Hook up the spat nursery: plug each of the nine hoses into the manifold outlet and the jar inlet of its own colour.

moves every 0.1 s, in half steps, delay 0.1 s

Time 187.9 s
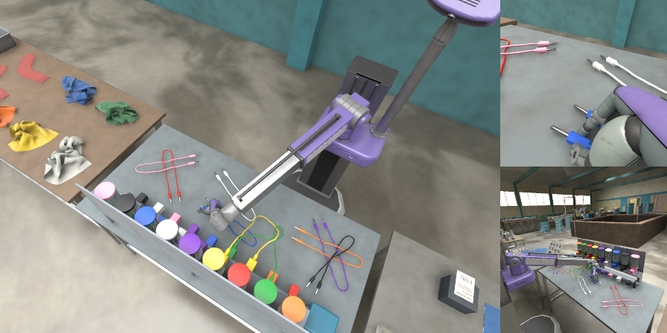C556 R463825403446583514535507593000t515538620i516563622m507535584r491531576l483531567e502776384

Rt502516493i503481494m500498496r500499496l501499496
Rt503518492i504479493m500498496r500499496l501499496
R500494500t505527486i506470488m500499496r500499496l501500497
R500486502t504521490i503477492m500499496r500499496l501500497
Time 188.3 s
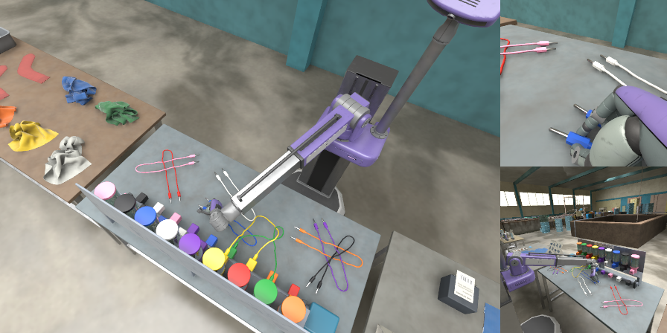C556 R463825403446583514535507593000t515538621i517562622m507533580r491530572l484530562e502776384

R502466502500500502500t503513495i501486496m500499496r500499496l501500497
R502444502502498504500t502512496i501487497m500499496r500499496l500500498
R504416502503492506500t503512495m500499496r500500496
R504394504505488510500m500500496r500500496l500501499
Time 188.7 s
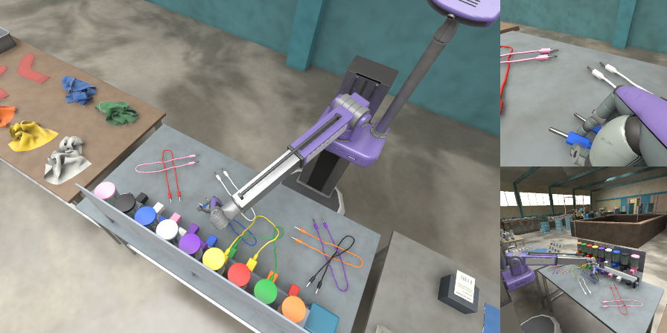C556 R463817403445582514534507594000t515538621i516563622m507532575r492528568l484530558e502771384

R505374506505482516500t503517494i502484495r500500496
R505362506506476521500t503521492i503481494m500501498l500501499
R505354508506470523500t504524490i504477492m500501498r500500497
R505352508504466522500t505527487i505473490
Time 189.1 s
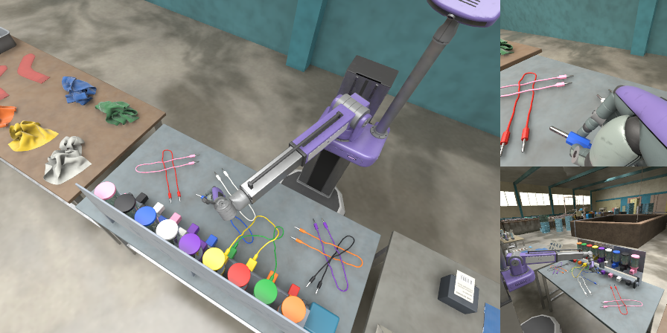C556 R463792403435575509520506598000t515538621i516562622m507532571r492528565l483531556e510753387

R507354511504462524500t506529485i506469488
R507354513502456524500t506532482i507466485
R507352515502452524500t506533481i507464484
R507354517500450524500
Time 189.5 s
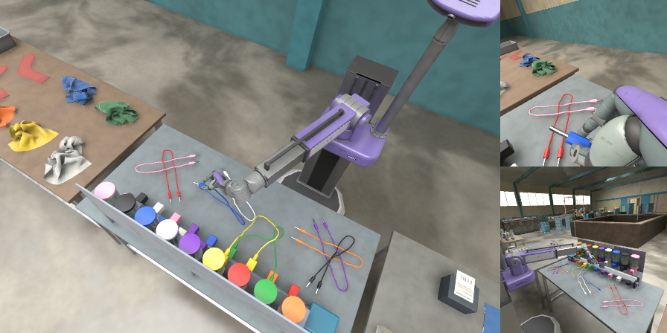C556 R464763405424565491492506600000t515539621i516562622m507533570r492528564l483531556e524733396

R507354517498450526500
R508356519494450524500
R508354521492452523500
R508354523490452523500
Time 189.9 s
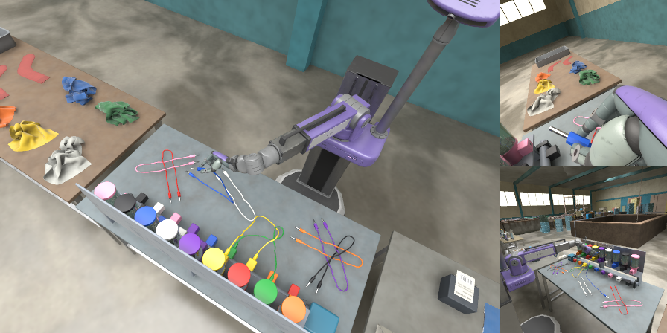C556 R465734407423553463459504591000t515539621i516562622m507533570r492528564l483531556e536715413

R508356527488452523500
R511356531488452521500
R517362540489456517500
R524368550489458513500
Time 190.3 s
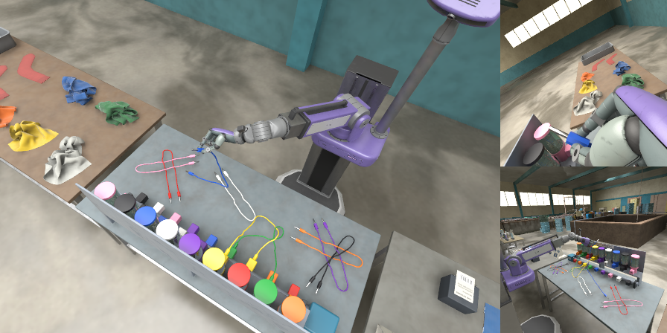C556 R468705411433539437432502573000t515539621i516562622m507533570r492528564l483531556e542698433

R529386557493462509500
R535414557498468506500
R539462541506474499500
R539516515515482493500
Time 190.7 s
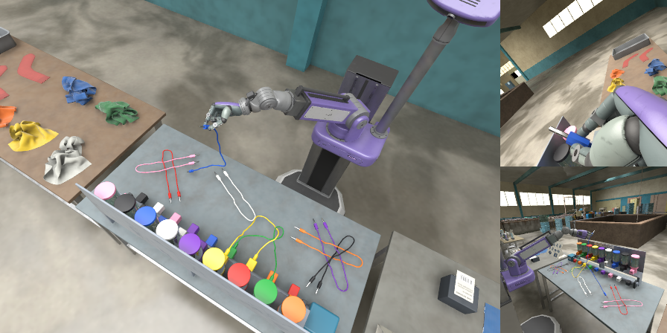C556 R475685421448534421417500555000t515539621i516562622m507533570r492528564l483531556e545683452

R535566485523490488500
R529604462527496484500
R528622452530498482500
R526628448530500482500
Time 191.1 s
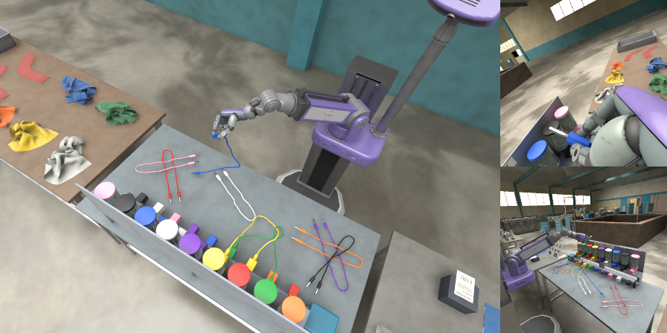C556 R481700417457550425413500550000t515539621i516562622m507533570r492528564l483531556e549686453

R528628448529500484500
R533628447529500484500
R536626451529500484500
R538626455527500484500
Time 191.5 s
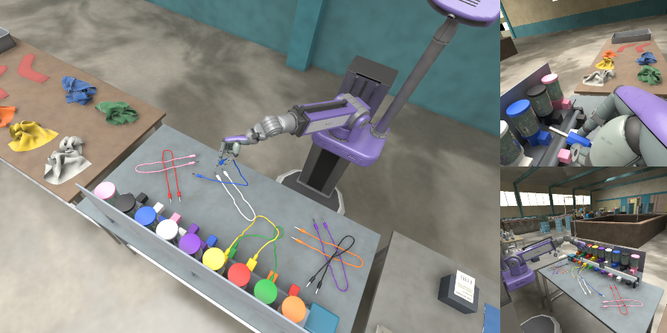C556 R488727407463568437413500550000t515539621i516562622m507533570r492528564l483531556e552700441

R536628459523500486500t508533481
R529632462519498488500
R517636465515496491500
R507638466511496493500
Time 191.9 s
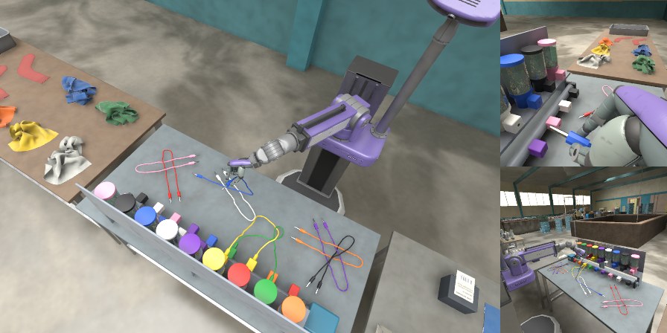C556 R494754399470580447413500549000t516539622i516562622m507533570r492528564l483531556e554716430

R499636468508496495500
R493640465508496495500
R487638465508496495500
R485636463508496495500
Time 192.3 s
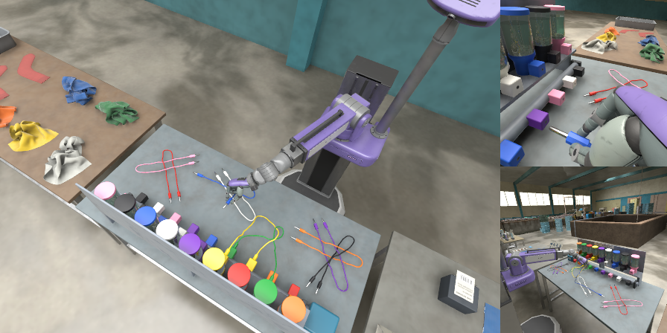C556 R493782392474584452412500547000t516539622i516562622m507533570r492528564l483531556e552736423

R483626460506498497500
R480610456504498496500
R478586456504498498500
R477560458
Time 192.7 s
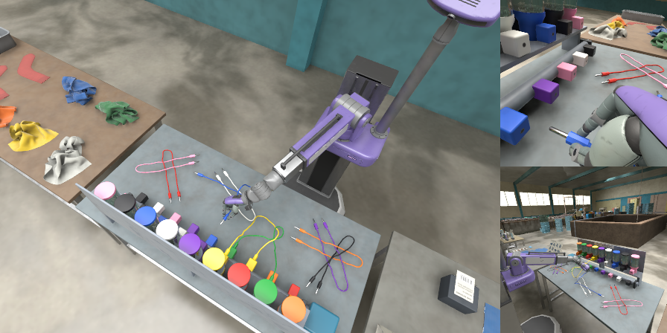C556 R490806383477586455411500545000t516539622i516562622m507533570r492528564l483531556e546756414

R481536466
R486520475
R493510485t505527486i505472489m500500499
Rt504519492i503481494m500499499r500500498l501500500
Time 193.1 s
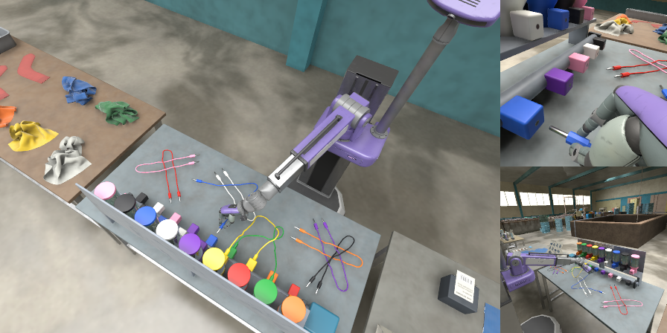C556 R486814377477587455411500545000t516539622i516562622m507533570r492528564l483531556e542765406

R500498500t503516494i502484496
hold
hold
hold
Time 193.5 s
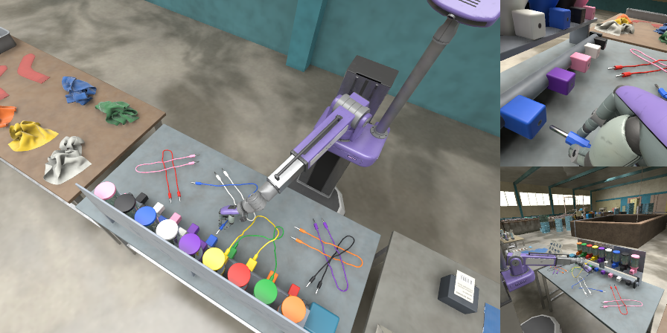C556 R486814376477587455411500545000t516537622i516561622m507532569r492528564l483531555e541765406

R498496496500500498500
R497496492502500498500
R495496490502500498500
R495496490502500498500
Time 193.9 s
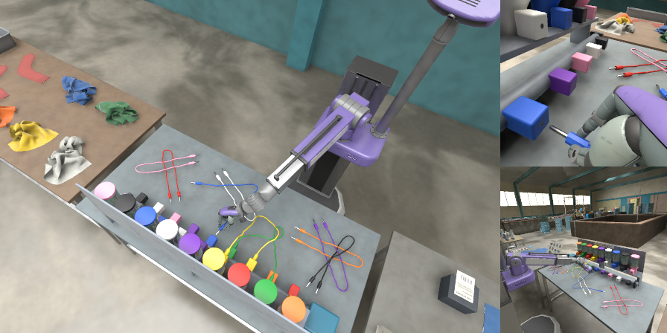C556 R485814375478587456411500545000t516537623i516561622m507532569r492528564l483531555e540765405

R495496490
R493498489
R493500491t503519492i502486496m500501501l500500502
R495498494
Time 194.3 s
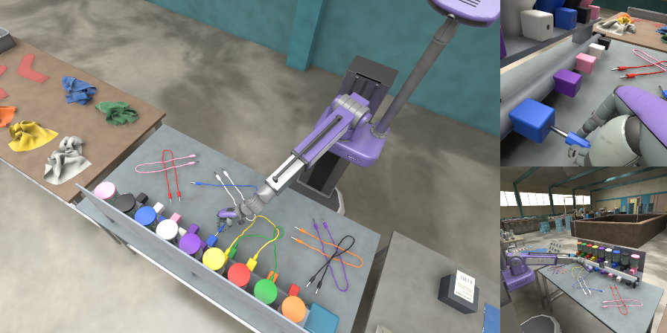C556 R484814373479588457411501545000t516537623i516561622m507532569r492528564l483531555e539764402

R496498496498502502500
R496498498496504502500
R496500498496506502500
R496498500496506502500
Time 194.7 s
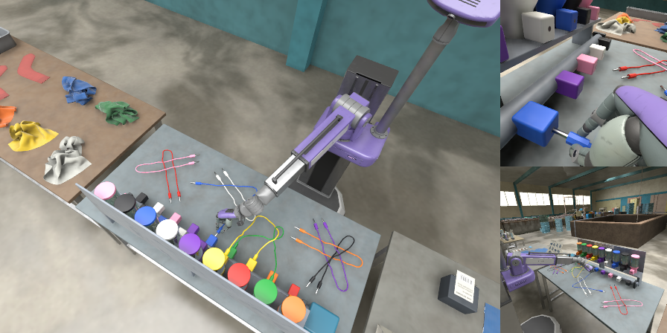C556 R483814372477587456411501546000t515538622i516562622m507533570r492528564l483531556e538765401

R498498500498504502500
hold
Rt505517493i502484495
hold
hold
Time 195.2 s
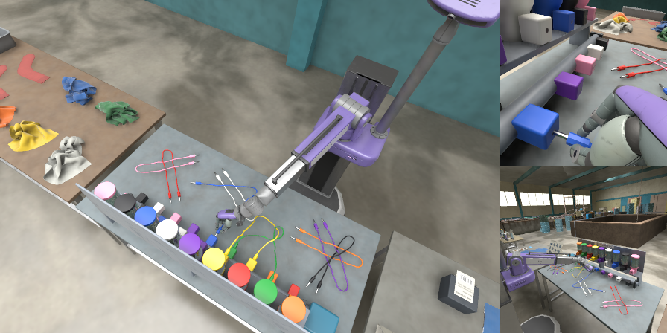C556 R483814371476586455412500548000t514538622i516562622m507533570r492528564l483531556e538765400

hold
hold
R498498502
hold
hold
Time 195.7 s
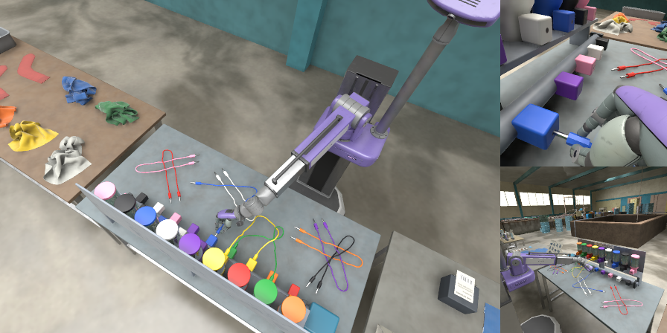C556 R482814371476586455412500548000t514538622i516562622m507533570r492528564l483531556e538765400

Rt506519492i503483495r500501499
Rt507522490i504479494
Rt507526487i504475491
R498498500500502500500t507528485i504471489
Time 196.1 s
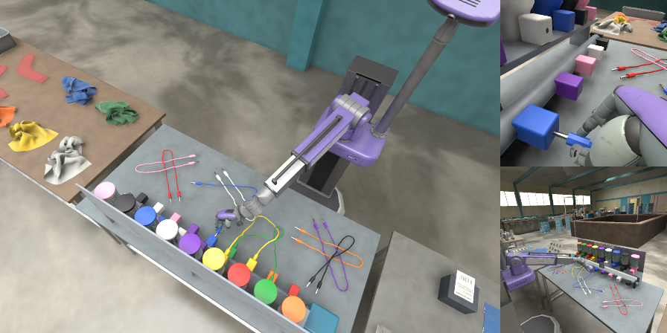C556 R482814371476586455412500548000t515538622i517562622m507533570r492529564l483531556e538765400

R496498496500504500500t506523489i501476491m500500499l501500500
R497498490500508500500t506527486i501471489
R495498488500512502500t509532482i506469487
R495498486500514502500t510535479i507465484
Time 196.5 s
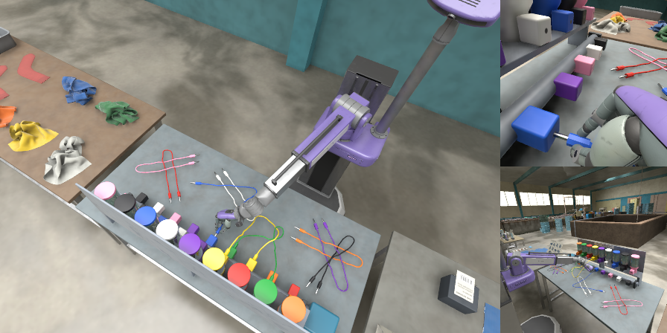C556 R482814371475586456414500551000t513538622i516562622m507533570r492529564l483531556e538765398

R495500484500514500500t512538475i508462481
R496500482498514500500t514539474i509460479
R496500482498512500500
R495500484i509459479
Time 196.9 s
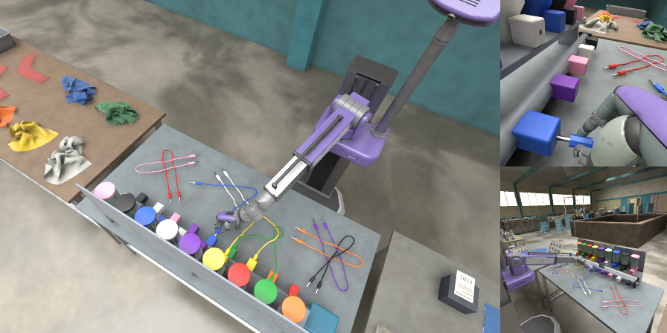C556 R481813370470586459419500559000t510540621i516562622m507533570r492529563l483531556e538765394

R493502485500498500500t511538475
R494502496500490500500
R498500504498482500500
R500500506500484500500
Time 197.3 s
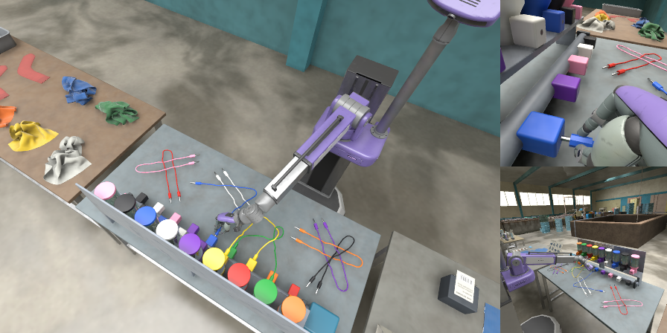C556 R481813368470586459420500559000t510540621i516562622m507533570r492529563l483531556e537765392

R500500504500490500500
hold
hold
R500500502498500502500t509536477i508462482
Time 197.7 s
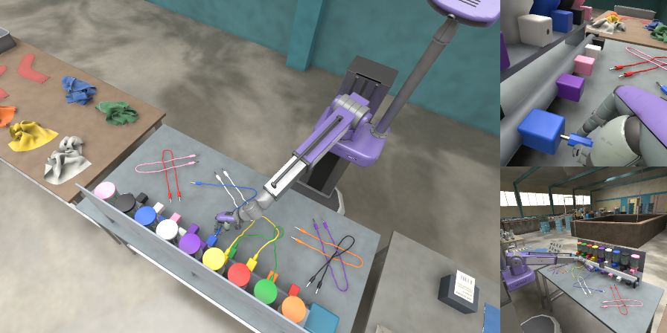C556 R481814369473586457415500553000t512540621i516562622m507533570r492529563l483531556e537765395

Rt507529484i506470488
Rt505522490i504478493m500499499
R500498504t503515494i502486496r499500499
R501500510t503512496i501490498
